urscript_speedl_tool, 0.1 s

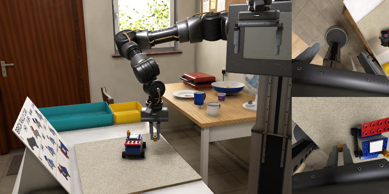R 25 462 1100, 0 100 0, -100 0 6, 14. L 347 96 905, 0 100 0, -82 0 57, 110. Base. Camera 560, -1 25 97, 100 3 0

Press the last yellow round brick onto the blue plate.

speedl(in_tool([-0.090, 0.154, -0.118, 0.00, 0.00, 0.00]), a=5) # right
rq_move(254) # right
speedl(in_tool([0.000, 0.000, 0.000, 0.00, 0.00, 0.00]), a=5) # left
rq_move(0) # left
set_base([0.000, 0.000, 0.00])
